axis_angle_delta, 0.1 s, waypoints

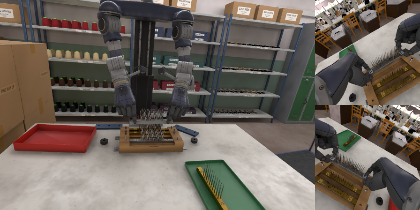R 530 -72 124, -3 26 -97, 100 10 0, 3, tips 15 35 124, 16 61 125, 7 45 63, -10 43 55, -22 42 51. L 527 71 125, -2 -25 -97, -100 8 0, 4, tips 16 -32 124, 17 -58 126, 6 -45 63, -10 -42 56, -22 -42 51. Base. Camera 1179 -99 417, -93 17 -33, 15 99 8

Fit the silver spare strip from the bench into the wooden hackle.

right position: -0.1 0.0 -0.8; rotation: 0.95 -0.14 0.27 0.4; gripper: 0.0; thumb: 0.1 1.2 -0.4; index: 0.2 -1.2 -0.4; middle: 0.0 0.0 0.0; ring: 0.0 -0.1 0.0; little: 0.1 -0.1 0.1
left position: 0.0 0.1 -1.0; rotation: -0.44 -0.09 -0.89 0.2; gripper: 0.0; thumb: 0.0 -1.5 -0.5; index: 0.2 1.6 -0.6; ring: 0.0 0.0 0.0; little: 0.0 0.0 0.0
base: 0.0 0.0 0.0
